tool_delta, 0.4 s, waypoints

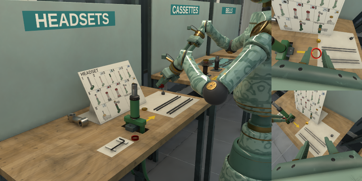R 318 235 1524, -63 76 -17, -27 0 96, 53. L 131 351 1217, -49 73 48, 71 0 71, 35. Base. Camera 1349, 0 30 95, 100 1 0

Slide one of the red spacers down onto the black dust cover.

R500500500 L545360467520500479465 B500500500
